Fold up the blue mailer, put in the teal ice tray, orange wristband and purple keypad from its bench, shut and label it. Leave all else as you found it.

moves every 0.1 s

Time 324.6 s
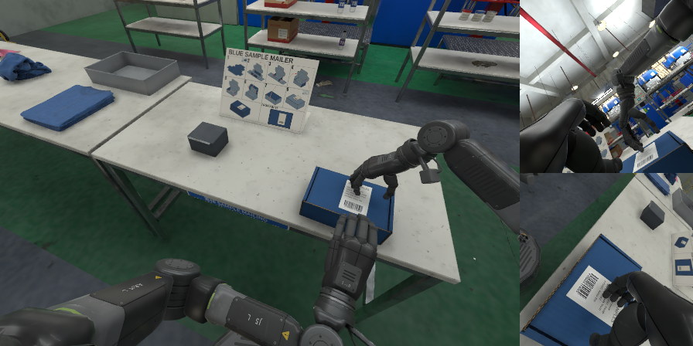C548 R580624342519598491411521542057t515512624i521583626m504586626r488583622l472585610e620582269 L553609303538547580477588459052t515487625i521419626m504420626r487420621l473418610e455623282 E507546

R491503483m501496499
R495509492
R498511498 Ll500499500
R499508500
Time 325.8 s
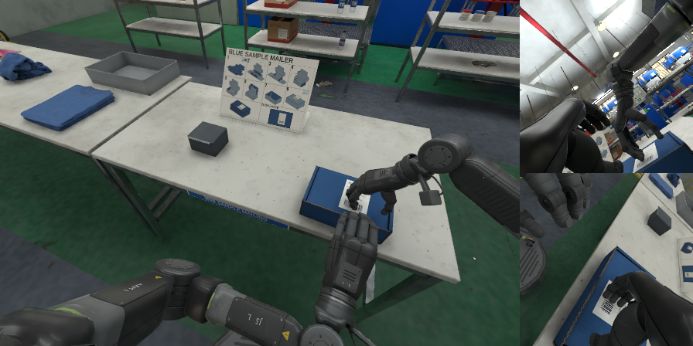C548 R574625331519598491412521542055t515512624i521582625m504582625r488583622l472585610e625582262 L553608303538547580477588459055t515489625i521418626m504418626r487417621l472415609e455623282 E507546

R498511498
R499508500
hold
R500496500i500502500
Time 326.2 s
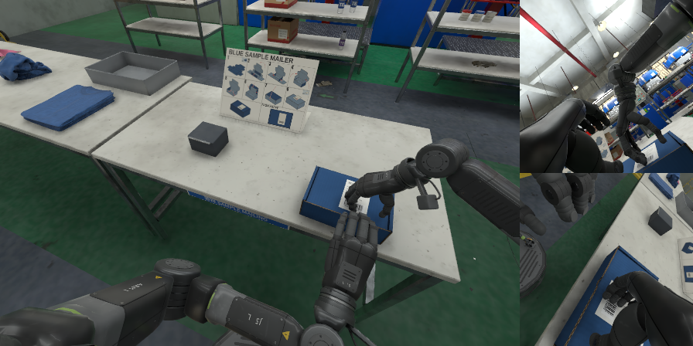C548 R574627331518598492411520542054t515512624i521581625m504581625r488583622l472585610e625583261 L553608303538547580477588459055t515489625i521418626m504418626r487417621l472415609e455623282 E507546

R501486500
R513479497501503501500
R529479492503508504500
R540481488504511506500
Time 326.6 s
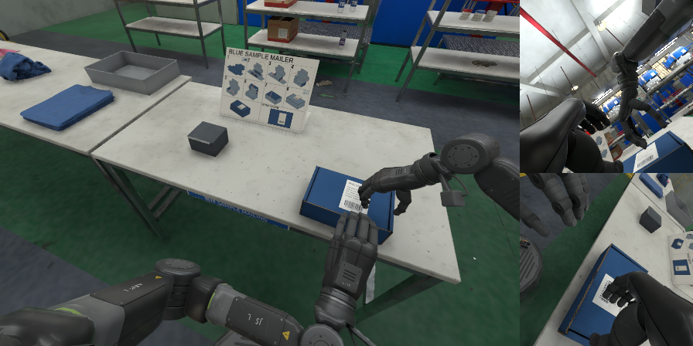C548 R582620328514599493414516549055t515512624i521583625m504582625r488583622l472585610e628579256 L553608303538547580477588459055t515489625i521418626m504418626r487417621l472415609e455623282 E507546

R544481488504512506500
R543482488504512506500
R543482489504512506500
R543482489504512505500
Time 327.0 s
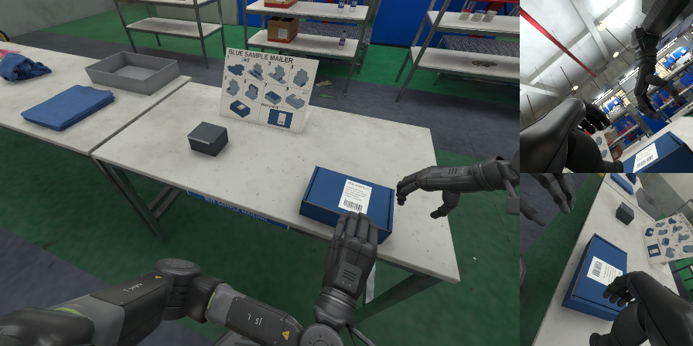C548 R600612324504600497423505564055t515512624i521583625m504582625r488583622l472585610e635570240 L553608303538547580477588459055t515489625i521418626m504418626r487417621l472415609e455623282 E507546

R542482489503512505500
R529487492502508504500
R513494497
R501499500500501500500
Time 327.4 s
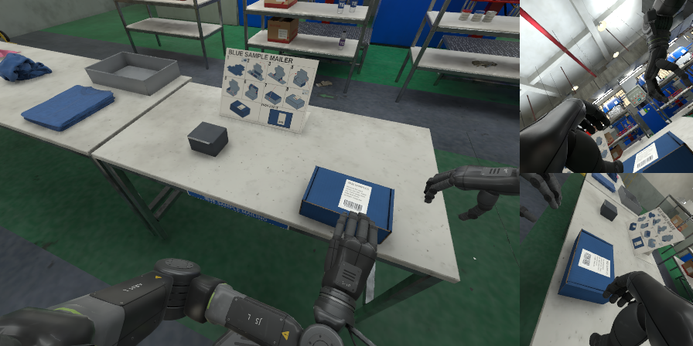C547 R610608322499600500429500571055t515512624i521583625m504582625r488583622l472585610e637563231 L552608303538547580477588459055t515489625i521418626m504418626r487417621l472415609e455623283 E507546

hold
hold
hold
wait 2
R500500501
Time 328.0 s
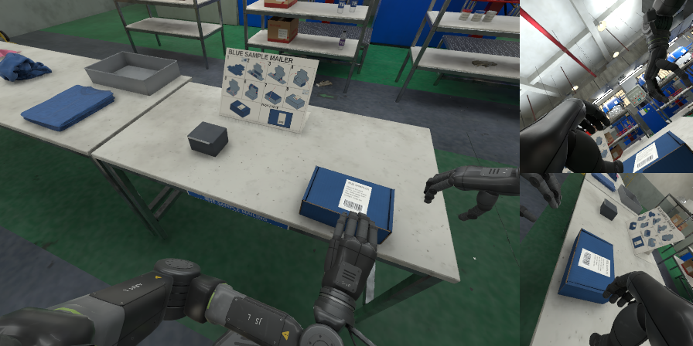C548 R610609321500600500430500571055t515512624i521583625m504582625r488583622l472585610e637563230 L553608303538547580477588459055t515489625i521418626m504418626r487417621l472415609e455623282 E507546

hold
R499500501
hold
hold
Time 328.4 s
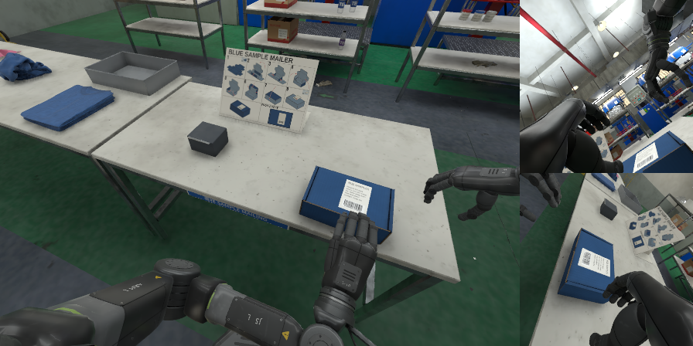C548 R610609322500600500430500571055t515512624i521583625m504582625r488583622l472585610e637563230 L553608303538547580477588459055t515489625i521418626m504418626r487417621l472415609e455623282 E507546

hold
hold
hold
hold
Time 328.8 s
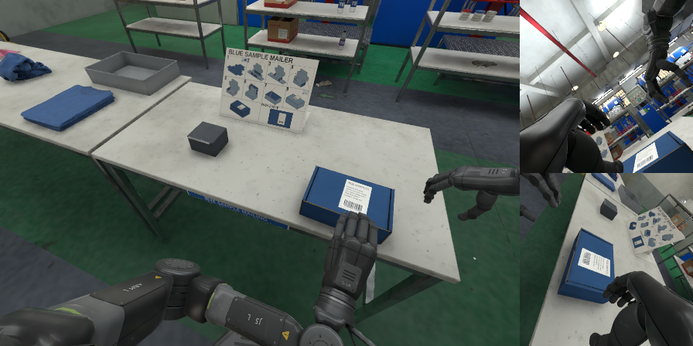C548 R610609322500600500430500571055t515512624i521583625m504582625r488583622l472585610e637563230 L553608303538547580477588459055t515489625i521418626m504418626r487417621l472415609e455623282 E507546

done
